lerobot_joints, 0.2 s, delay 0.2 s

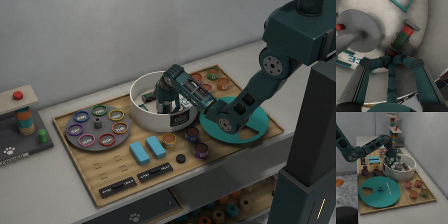R joints -10 17 92 -13 -76 -159, 518 60 57, -6 2 -100, -98 20 6, 10, tips 0 -13 152, 11 7 152, -12 7 152. Torso joints 697. Base. Camera -566 960 1333, 57 -48 -67, -64 -77 0
{"j1.pos": -10.3, "j2.pos": 17.2, "j3.pos": 92.5, "j4.pos": -12.9, "j5.pos": -75.9, "j6.pos": -158.9, "grip.pos": 7, "thumb_x.pos": 0.0, "thumb_y.pos": -13.3, "thumb_z.pos": 152.1, "index_x.pos": 11.5, "index_y.pos": 6.6, "index_z.pos": 151.8, "middle_x.pos": -12.0, "middle_y.pos": 6.9, "middle_z.pos": 152.3, "t1.pos": 696.6, "forward.pos": 0.0, "left.pos": 0.0, "turn_left.pos": 0.0}

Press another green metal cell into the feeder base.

{"j1.pos": -10.3, "j2.pos": 17.7, "j3.pos": 95.7, "j4.pos": -12.9, "j5.pos": -79.5, "j6.pos": -159.7, "grip.pos": 10, "thumb_x.pos": 0.0, "thumb_y.pos": -15.3, "thumb_z.pos": 153.1, "index_x.pos": 14.5, "index_y.pos": 8.6, "index_z.pos": 153.8, "middle_x.pos": -13.0, "middle_y.pos": 6.9, "middle_z.pos": 152.3, "t1.pos": 696.2, "forward.pos": 0.1, "left.pos": 0.0, "turn_left.pos": 0.0}
